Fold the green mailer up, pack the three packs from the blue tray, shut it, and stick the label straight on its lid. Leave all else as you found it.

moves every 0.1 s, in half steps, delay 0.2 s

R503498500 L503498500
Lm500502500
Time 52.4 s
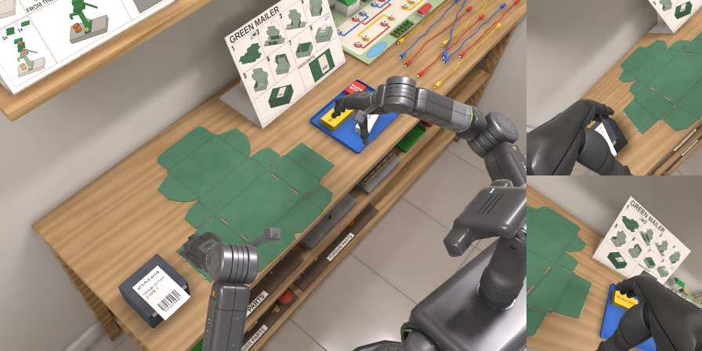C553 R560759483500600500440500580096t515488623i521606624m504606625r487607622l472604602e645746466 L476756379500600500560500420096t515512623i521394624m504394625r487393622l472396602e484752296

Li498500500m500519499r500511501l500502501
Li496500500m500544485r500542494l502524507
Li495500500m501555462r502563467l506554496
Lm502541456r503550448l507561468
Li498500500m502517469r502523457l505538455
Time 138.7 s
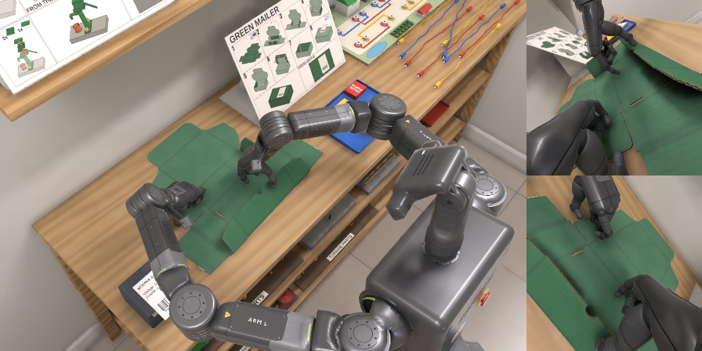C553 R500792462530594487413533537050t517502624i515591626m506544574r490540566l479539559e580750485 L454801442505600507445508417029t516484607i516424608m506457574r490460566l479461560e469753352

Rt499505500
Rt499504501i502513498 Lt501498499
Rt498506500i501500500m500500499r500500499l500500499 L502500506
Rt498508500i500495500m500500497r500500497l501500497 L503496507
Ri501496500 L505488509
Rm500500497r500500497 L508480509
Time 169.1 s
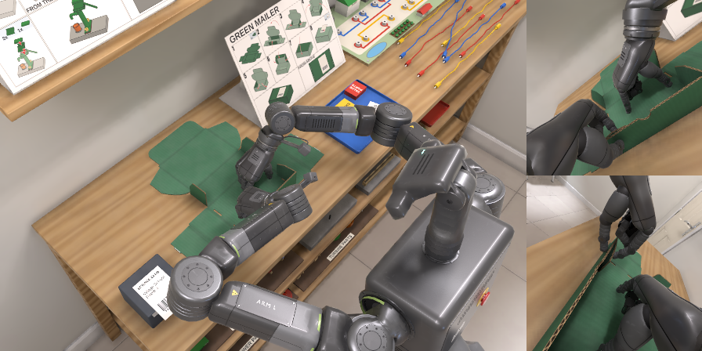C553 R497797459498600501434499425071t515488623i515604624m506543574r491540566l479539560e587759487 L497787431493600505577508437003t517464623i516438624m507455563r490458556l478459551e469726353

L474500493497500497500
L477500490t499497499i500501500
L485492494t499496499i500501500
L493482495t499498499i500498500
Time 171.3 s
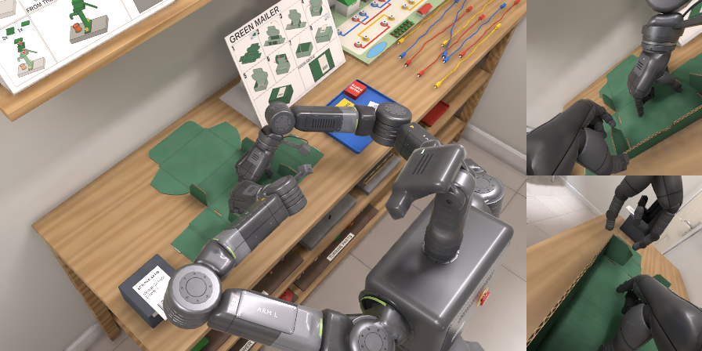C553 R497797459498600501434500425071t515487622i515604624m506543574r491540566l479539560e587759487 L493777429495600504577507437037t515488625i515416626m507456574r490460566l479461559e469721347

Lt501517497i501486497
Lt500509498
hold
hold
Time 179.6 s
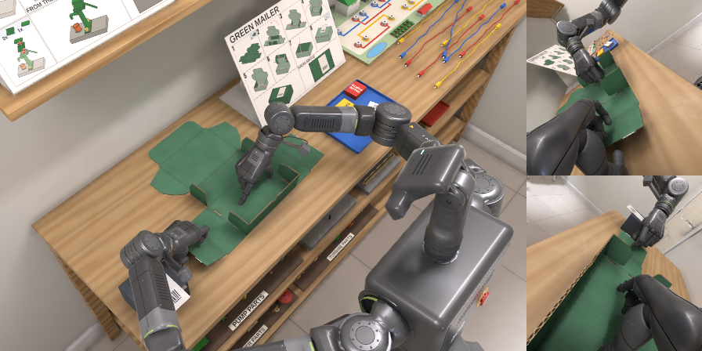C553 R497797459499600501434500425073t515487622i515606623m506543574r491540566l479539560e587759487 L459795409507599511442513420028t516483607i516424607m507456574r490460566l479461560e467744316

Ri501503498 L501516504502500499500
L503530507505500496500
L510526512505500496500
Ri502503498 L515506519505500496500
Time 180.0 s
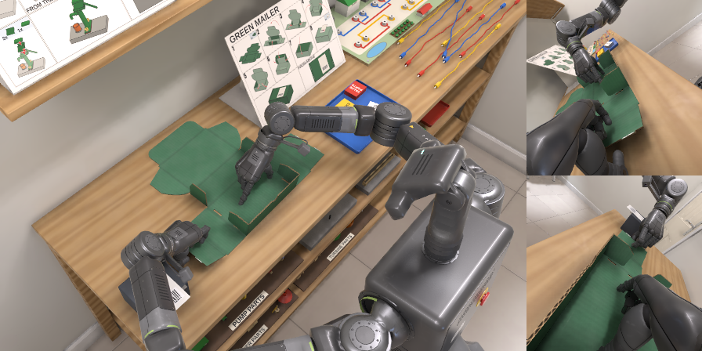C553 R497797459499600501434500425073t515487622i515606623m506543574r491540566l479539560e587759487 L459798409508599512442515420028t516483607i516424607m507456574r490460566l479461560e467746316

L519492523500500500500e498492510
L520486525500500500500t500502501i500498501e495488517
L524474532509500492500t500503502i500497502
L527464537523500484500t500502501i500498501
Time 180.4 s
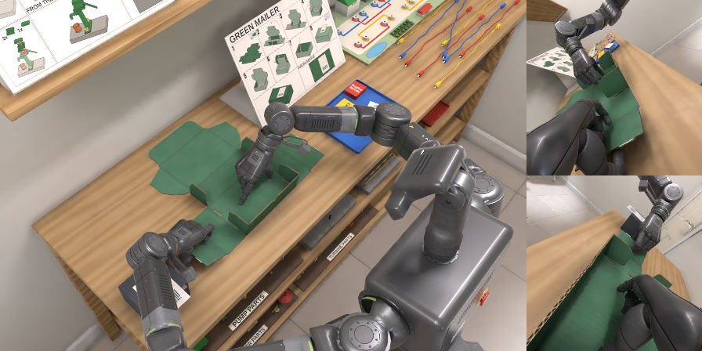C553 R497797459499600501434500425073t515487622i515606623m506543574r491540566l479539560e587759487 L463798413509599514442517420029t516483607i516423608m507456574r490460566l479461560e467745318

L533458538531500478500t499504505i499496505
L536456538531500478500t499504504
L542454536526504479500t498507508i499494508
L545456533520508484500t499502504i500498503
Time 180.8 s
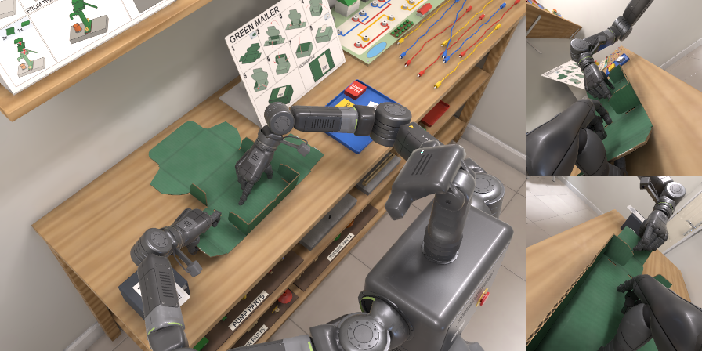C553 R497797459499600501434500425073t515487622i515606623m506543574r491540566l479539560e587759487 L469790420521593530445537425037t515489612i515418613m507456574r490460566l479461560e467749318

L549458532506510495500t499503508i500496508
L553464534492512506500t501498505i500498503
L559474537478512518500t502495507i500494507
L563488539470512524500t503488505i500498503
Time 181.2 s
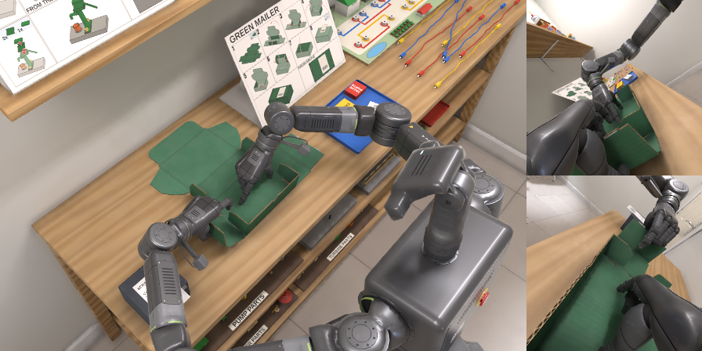C553 R497797459499600501434500424073t515487622i515606624m506543574r491540566l479539560e587759487 L478781427526591533442542431054t510503619i515413621m507456574r490460566l479461560e466748321

L562498545467508526500t507487506i500494504e495440573
L555504546469504525500t511484504i500500502
L545508543477502519500t514490503i500495501
L531508534486500511500t508494502i500496500
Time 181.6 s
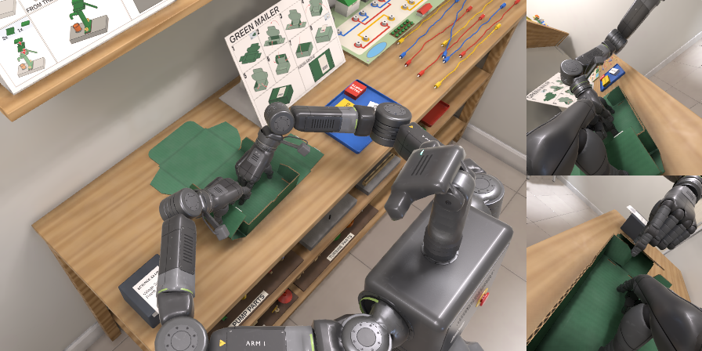C553 R497797459499600501434500425073t515487622i515606624m506543574r491540566l479539560e587759487 L488779434510599512433516428054t513501624i515407626m507456574r490460566l479461560e465737335

Rt503507501 L516508520
L506502508t504491502i501500500
L495466497t503490501i500501500
L485428491503496497500t502490501e502472483
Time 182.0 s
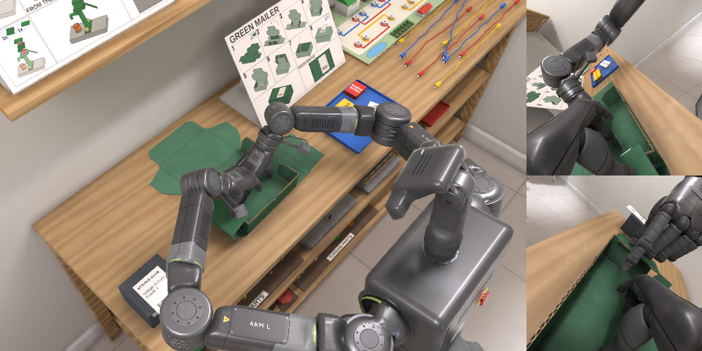C553 R497797459499600501434500425072t515487622i515606623m506543574r491540566l479539560e587759487 L491779437506599508432510427058t517503625i515403626m507456574r490460566l479461560e466733341

L474410493505492496500t500495500e504464479
L465424498505490496500t499499500
L444450510499488498500t496506499
Ri502502499 L428474520494490502500t496508499
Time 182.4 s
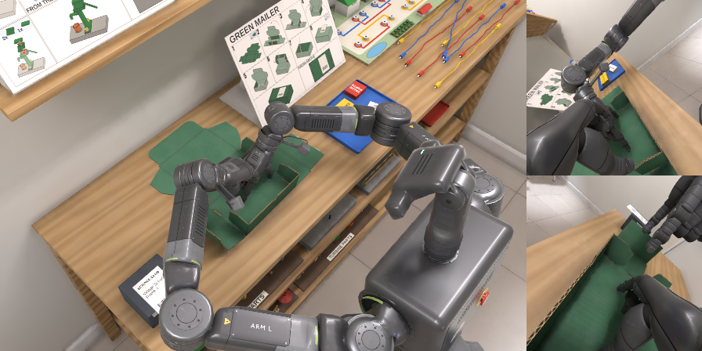C553 R497797460499600502434501425072t515487622i515607623m506543574r491540566l479539560e587759487 L487764436508599511435513425049t519494626i515404626m507456574r490460566l479461560e467728339

Ri502502499 L445488518495494504500t497507499
L475496510
hold
L500500500
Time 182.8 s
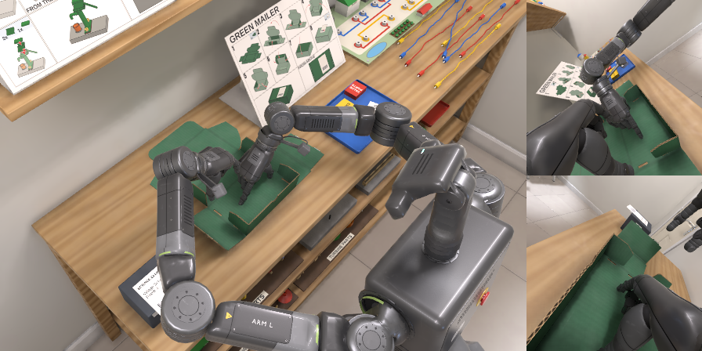C553 R497797460499600501434500425073t516487622i516607623m506543574r491540566l479539560e587759487 L477761438506599509439511422056t515502625i515404626m507456574r490460566l479461560e467727342

hold
Ri501502499
hold
L498500501
hold
hold
L500502500
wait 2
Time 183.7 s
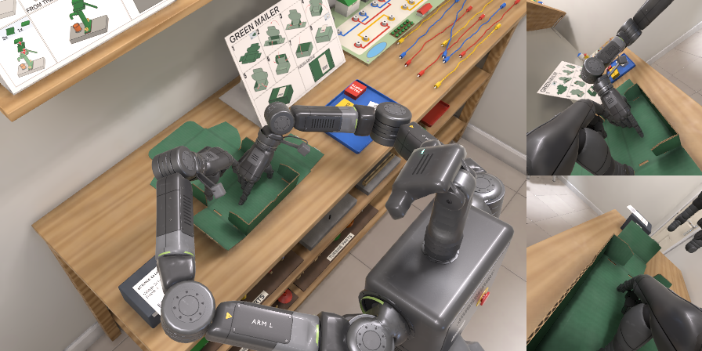C553 R497797459499600501434500424073t516487622i515606623m506543574r491540566l479539560e587759487 L477761438506599509439511422057t515502624i515404626m507456574r490460566l479461560e467727342

Ri502501499 L482506471502498499500t500495500i500504500
L466512440e494512438
Ri501501499 L454516418503496497500i500504500e494514420
Ri501501499 L457520422t500497500i501503500r500500499l500500499e498516427
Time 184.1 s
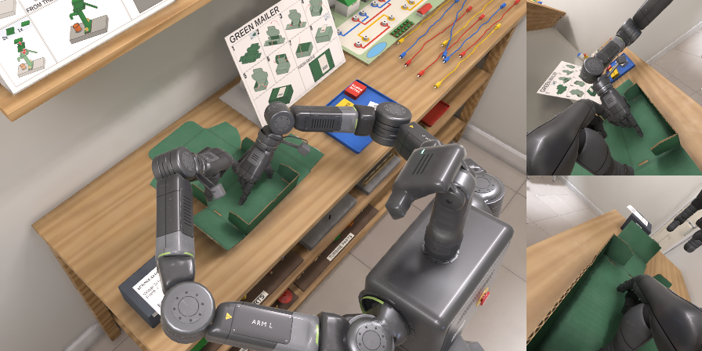C553 R497797460499600501434500424072t516487622i515606623m506543574r491540566l479539560e586759487 L475762435506599509439511421053t515499625i515407626m507456574r490460566l479461560e466728336

L463532432502496496500t500490500i501510500m500500497r500500497l500500498e500524433
L470544447t500501500i500500499m499500500r500500499l501500500e501526450
L483534470502498499500t500503500i500497500r500500501l500500501
L491516489l500500501
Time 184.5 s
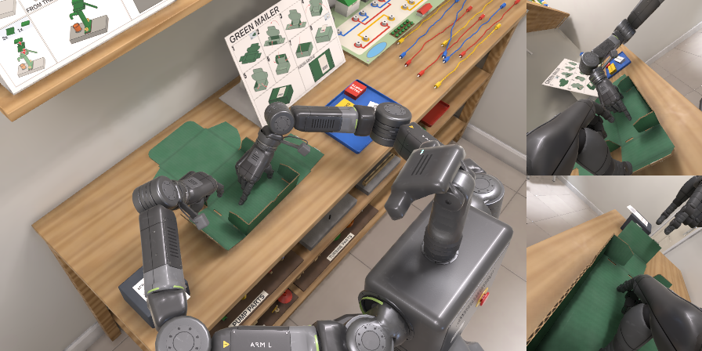C553 R497797459499600501434500424073t515487621i515606623m506543574r491540566l479539560e587759487 L467768419508599511442514420042t515492625i516415625m506456573r490460565l479461559e466732323

Li500498500
hold
hold
hold
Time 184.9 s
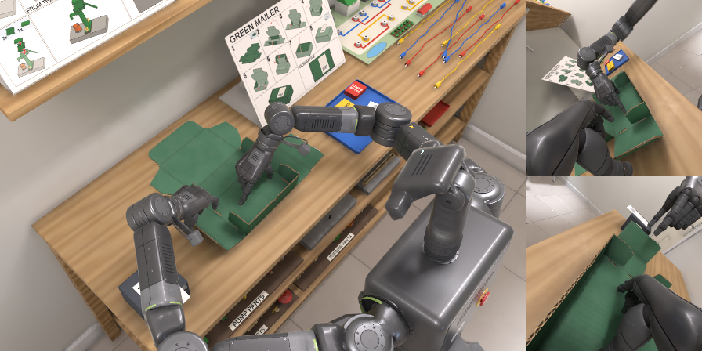C553 R497797459499600501434500424073t515487621i515606623m506543574r491540566l479539560e587759487 L466770417508599512442514420050t515497625i515409625m506456574r490460566l478461560e466734321

Ri502502499
Le501484502
Le504466499
Le507450499
L501500502e508448501
Re509524498 Le509452505
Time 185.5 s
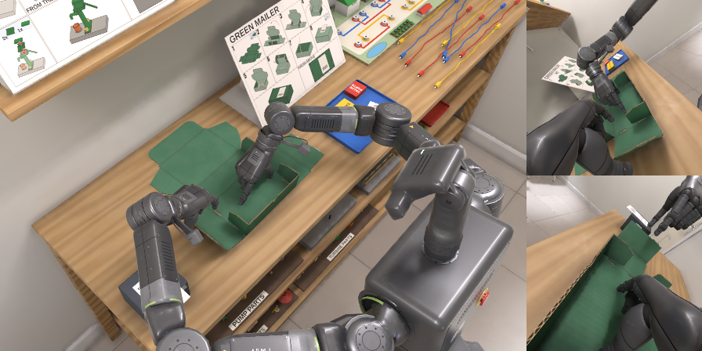C553 R497797459499600501434500425073t515487621i515606623m506543574r491540566l479539560e587759487 L466770417508599512442514420050t515497625i515409625m506456574r490460566l478461560e467728321

Le511454507
Le512452508
Le513452510
Le513456513
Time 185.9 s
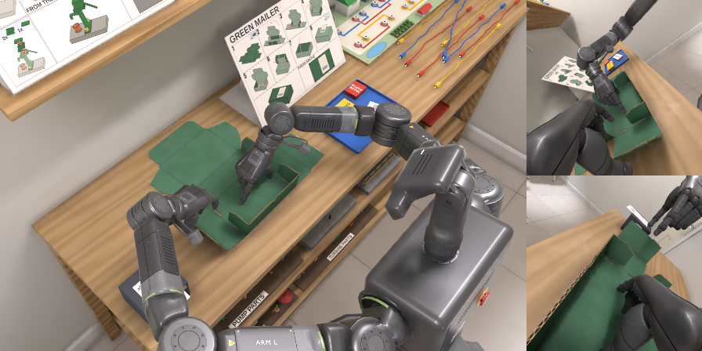C553 R497797459499600501434500425073t515487621i515606623m506543574r491540566l479539560e587759487 L466770417508599512442514420050t515497625i515409625m506456574r490460566l478461560e469719322

Le514456514
hold
Le506482508
hold
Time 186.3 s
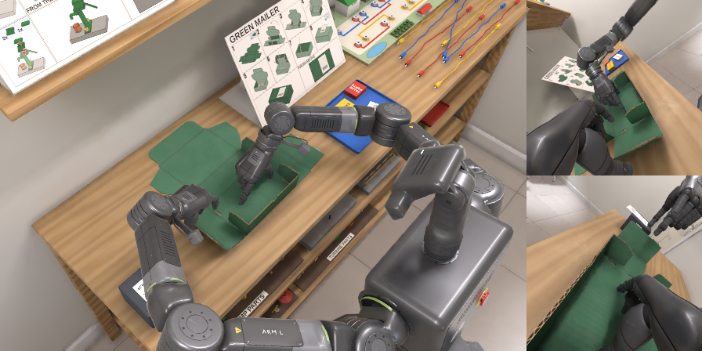C553 R497797459499600501434500425073t515487621i515606623m506543574r491540566l479539560e587759487 L466770417508599512442514420050t515497625i515409625m506456574r490460566l478461560e472711325

hold
hold
L492534512505500493500e484542500
L485568520513498487500e470584501
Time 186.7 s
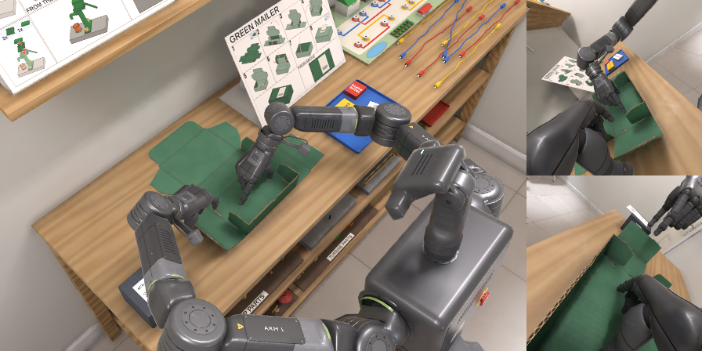C553 R497797459499600501434500425073t515487621i515606623m506543574r491540566l479539560e587760487 L466770418508599512442515420050t515497625i515409625m506456574r490460566l478461560e472710325

L488594517523498481500e467616491
Ri502502499 L500588516531500478500e476620480
L514570517532500476500e485610481
L520546525529500479500t500501500i500499500e494592489
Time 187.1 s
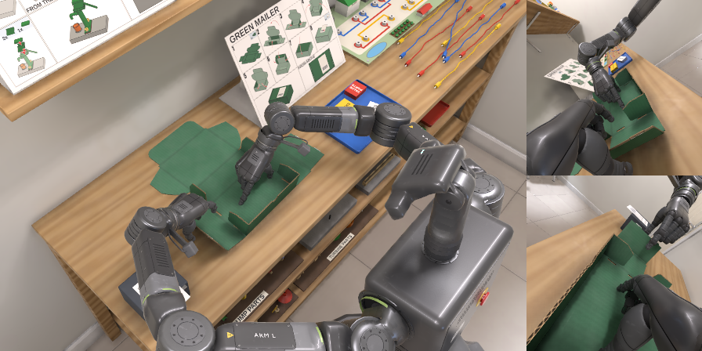C553 R497797459499600501434500425073t516487621i515606623m506543574r491540566l479539560e587760487 L465787422521594527445534424050t515497625i515409625m506456574r490460566l478461560e467728324

L524522527523500484500e497570497
L523506528517500489500t500502500i500498500e500550500
Ri501502499 L520490525509500492500e500530503
L518480522t500503500i500497500e499516506
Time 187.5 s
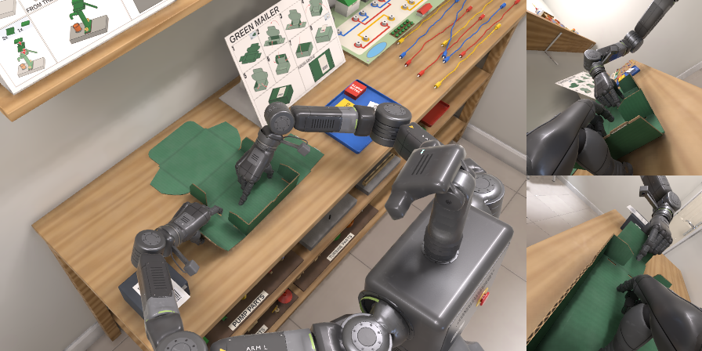C553 R497797459499600501434500425073t516487621i515606623m506543574r491540566l479539560e587760487 L470790427530586541449550430052t515498625i515408625m506456574r490460566l478461560e466743323

Rt502507502 L522472518500502500500t500504500e499506506
L531472516497504503500t500504500i500498500e499500506
L543474514492508506500t500502500e499496508
L550476514489510509500i500499500e499492514
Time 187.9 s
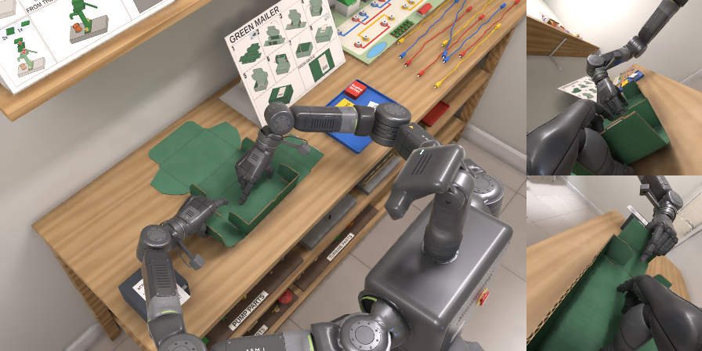C553 R497797459499600501434500424073t515486621i515606624m506543574r491540566l479539560e587760487 L474785430530587540448550431060t514505624i515405625m506456574r490460566l478461560e466745323

L553480514484512513500t501498500e498488523
L552486517481512515500t501496500e497482528
Ri502503498 L548492518480510516500t502495501
L542496520478506518500t502494501l501500500
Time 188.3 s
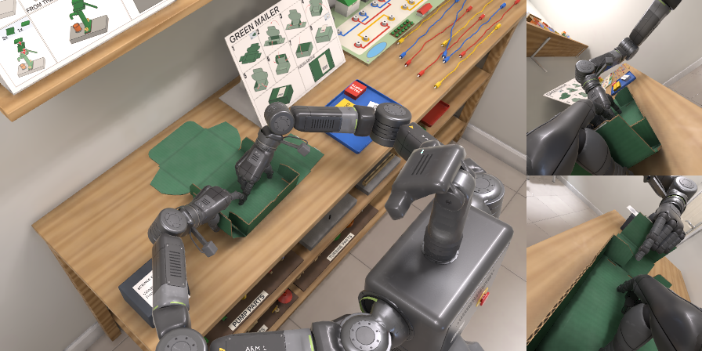C553 R497797459499600501434500425073t515486622i515605624m506543574r491540566l479539560e587760487 L484782432525593528439537431061t514506623i515404625m506456574r490460566l478461560e465743327

L532498520481504518500t502494501
L525500521483502517500t502494501
L515500516488500510500t502494501
L509500511492498506500t503493501
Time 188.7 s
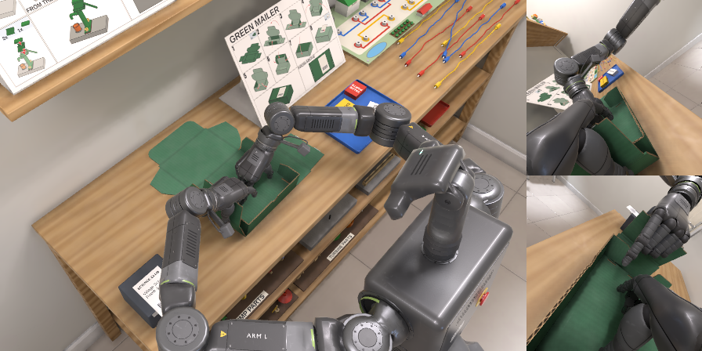C553 R497797459499600501434500425073t515486622i515606624m506543574r491540566l479539560e587760487 L489782434516597517433523429060t514505624i515404625m506456574r490460566l479461560e465736335

L505498506
L503498503t503492501
Lt502493502
Lt502493502
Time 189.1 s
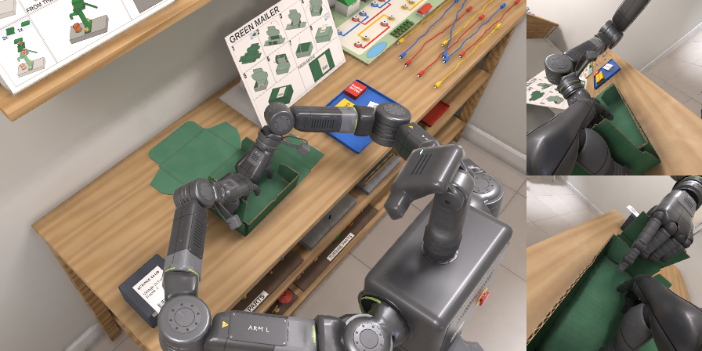C553 R497797459499600501434500425073t515486622i515606624m506543574r491540566l479539560e587760487 L490782436513598513433518428059t515504624i515404625m506456574r490460566l479461560e466734338

Ri501504498 Lt502493502
L496492495t502492501
L489478486498500501500l500501499
Ri502504498 L481448482497498503500e503470482
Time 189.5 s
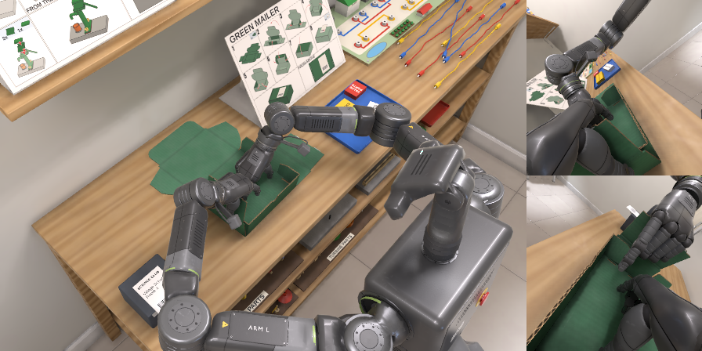C553 R497797459499600501434500425073t515487622i515606623m506543574r491540566l479539560e587760487 L490782435513598513433518428056t516501625i515404625m506456574r490460566l479461560e466734337

L480414485494496505500e507450489
L476402499494494505500t500497500e510442502
L466416515494490505500t499500500l500499501e509454518
L462442520495488504500t499503499
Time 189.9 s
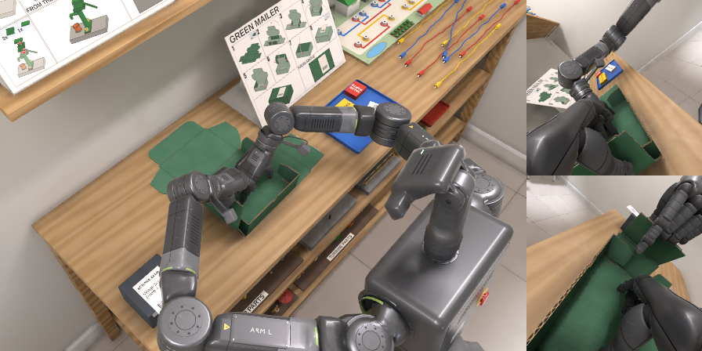C553 R497797459499600501434500425073t515487622i515606623m506543574r491540566l479539560e587760487 L485766433509599510435514426052t517497625i515404625m506456574r490460566l479462559e467726335

Ri502503498 L477472513t499505499
Lt499505499
hold
hold
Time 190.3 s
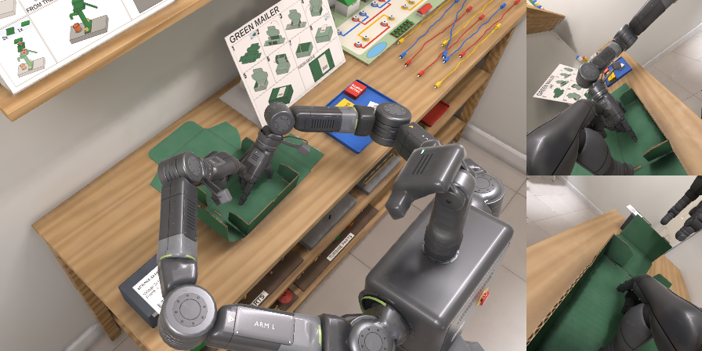C553 R497797459499600501434500425073t515487622i515606623m506543574r491540566l479539560e587759487 L481761435508599509438512422056t516501624i515404625m506456574r490460566l479461560e468722338

hold
Lt500503500i500497500
Lt500506500i500494499
Lt500508499i500492498
Lt500507499i500493499
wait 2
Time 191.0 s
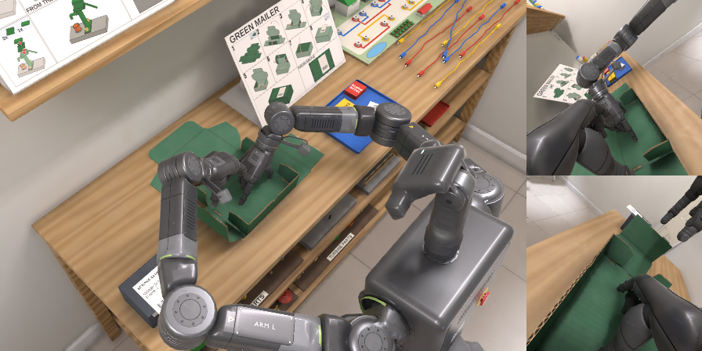C553 R497797459499600501434500425073t515487622i515606623m506543574r491540566l479539560e587759487 L481761435507599509438512422068t515509624i515397624m506456574r490460566l479461560e468722338

hold
Rt503507501
hold
L500500503t500499500i500503501
Ri501502499 L477500519498500501500t500494501i500512502
L443500544498500504500t500489502i500517502
L415502564496498508500t500485501i500515501e511504584
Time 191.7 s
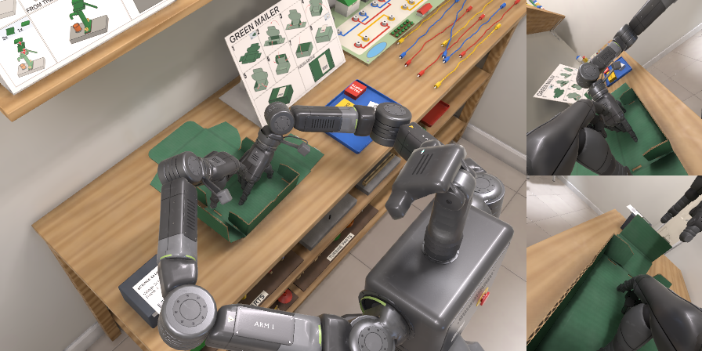C553 R497797460499600502434501425073t515487622i515607623m506543574r491540566l479539560e587759487 L481761435507599509438512422070t515511623i515396624m506456574r490460566l479461560e468722339

L406504571496498511500t500487500i500511500e519502600
L411516567496498511500t500490500i500511500e526504602
L421536561496498511500t500489500i500511500
L444568543496498511500t500488500i500511500
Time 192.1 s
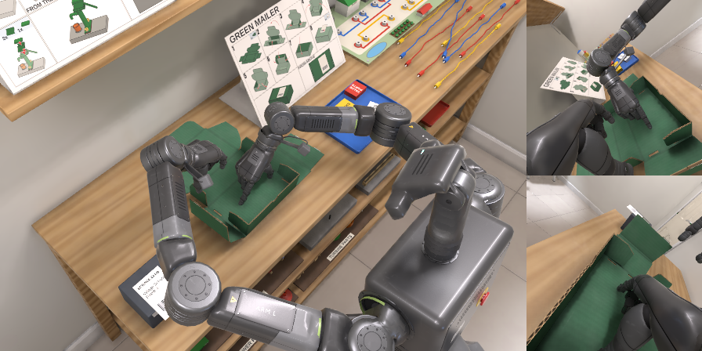C553 R497797459499600501434500424073t516487621i515607623m506543574r491540566l479539560e586759487 L465761446502600507438507422044t515495624i515415626m506456574r490460566l479461560e471723357

L472594523496500511500t500490500i500505500
Ri502501499 L492586506t500496500
L500546500t500493499i501512498m501500499r500500499l500500499
L500510500501498502500t499500500i500502500m501500500r499500500
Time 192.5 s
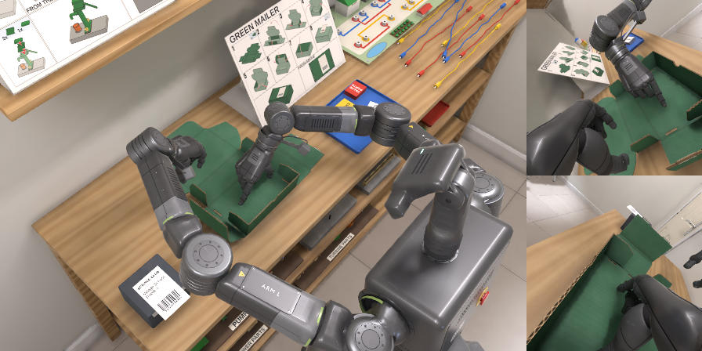C553 R497797460499600501434501424073t516487621i515607623m506543574r491540566l479539560e586759487 L456777453496600504438500421027t515483625i515426626m506457574r490460566l479461560e473731366

Ri501501499 Lt500498500i500502500r499500500
Lt500499500i499496500m500500501r500500501
hold
Ri501501499 L500500500l501500500
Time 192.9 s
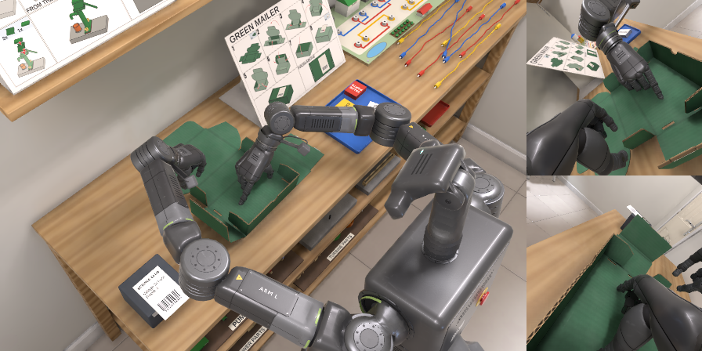C553 R497797459499600501434500424073t516487621i515606623m506543574r491540566l479539560e586760487 L455778453495600504439500421022t515480624i516430625m507457574r490460566l478461559e473732365

Ri501501499
Ri501501499 Lr500500499
Ri501501499
Ri501501499
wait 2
Rt502507502
Ri501501499
Ri501501499
Ri501501499
hold
Ri501502499
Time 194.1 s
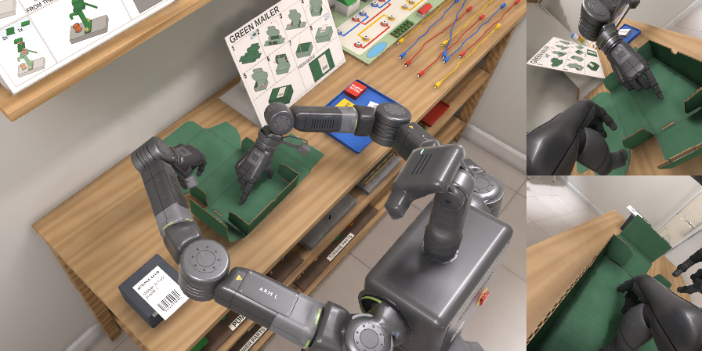C553 R497797459499600501434500424073t515486622i515606624m506543574r491540566l479539560e586760487 L455778453495600504439500421022t515479624i515428625m507457574r490460566l479461559e473732365

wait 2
L500526500i500499500
L500552500t500495500i500503500m500500499e497520500
L497564500t500498500i500501500m499500500
L497548500t500496500i500504500
Ri502502499 L500528500t500496499i500504499
Ri502502499 L500510500t500489498i501510498m500500497r500500497l500500498
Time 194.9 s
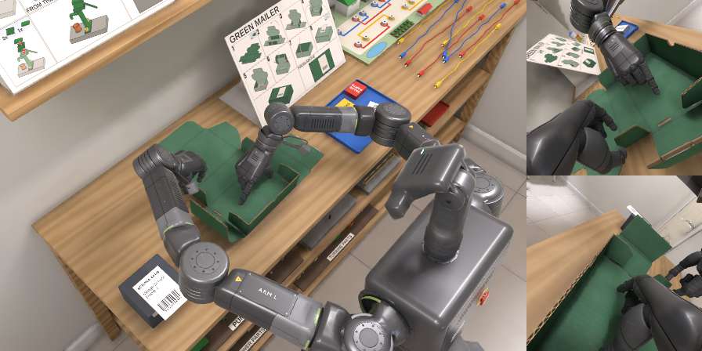C553 R497797459499600501435500424073t515487622i515606624m506543574r491540566l479539560e587759487 L455787453495600504439500421018t515476624i515430625m506457574r490460566l479461559e472736365

Lt500501500i500499500m501500500r500500501l500500501
Lt500498500i500502500m501500500r500500499l500501500
Lt500503501i499497501m500500502r500500501l500500501
Ri502503499 Lt500498501i500501501
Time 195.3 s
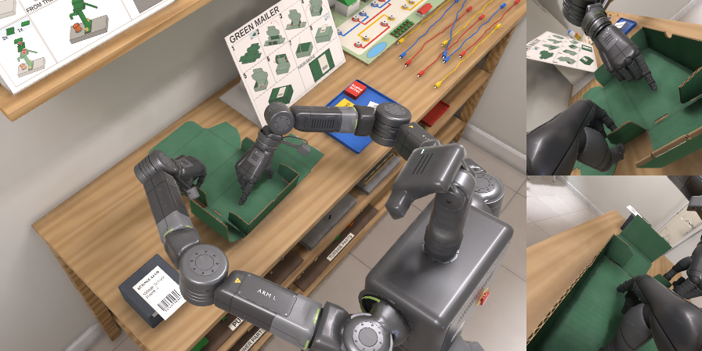C553 R497797459499600501434500425073t515487622i515606624m506543574r491540566l479539560e587759487 L455789453495600504439500421011t515471623i516434624m506457573r490460565l479461559e472737365

Lt500498501i500502501r500500501
Lt500496500i500503500
Ri501502499 Lt500495500i500505500
Lt500495500i500505500
hold
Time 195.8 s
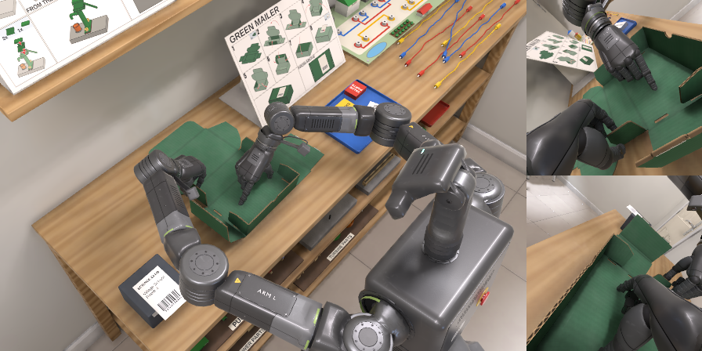C553 R497797459499600501434500425073t516487622i515606623m506543574r491540566l479539560e587759487 L455789453495600504439500421008t515469624i516435625m506457574r490460566l479461559e472737365

Lt499496500i500505500
Lt499496500i500505500
Lt500496500i501505500
Lt500495500i501506500
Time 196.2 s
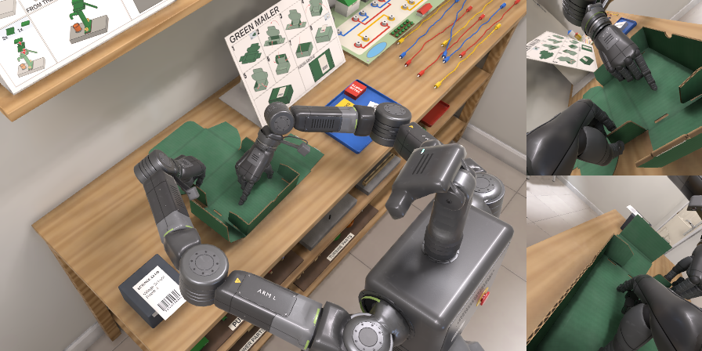C553 R497797459499600501434500425073t516487622i515606623m506543574r491540566l479539560e587759487 L455789453495600504439500421000t515463624i516442626m506457574r490460566l479461559e472737365

Lt500495500i501505500
Lt500496498i500504498
Lt501490496i501511495m500500498r500500498l500500498
Rt502507501 Lt502483493i503517492m500500497r500500497
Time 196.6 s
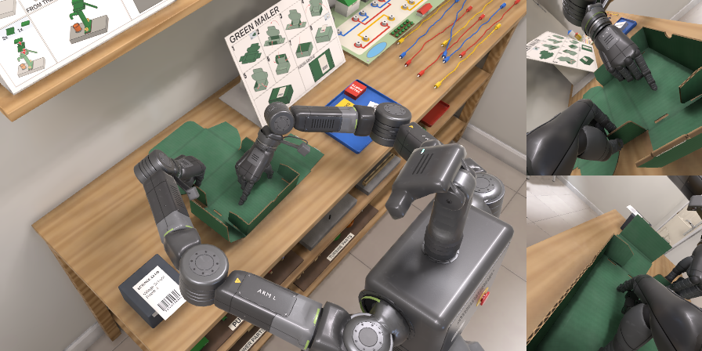C553 R497797459499600501434500425073t515487622i515606623m506543574r491540566l479539560e587759487 L455789453495600504439500421000t515460625i516445626m506457574r490460566l479461559e472737365

Lt502482492i503517492m500500497r500500497l501500497
Lt502482493i503517493m500500497r500500497
Lm500500497r500500497l501499498
Lm500500497r500500497l501499498
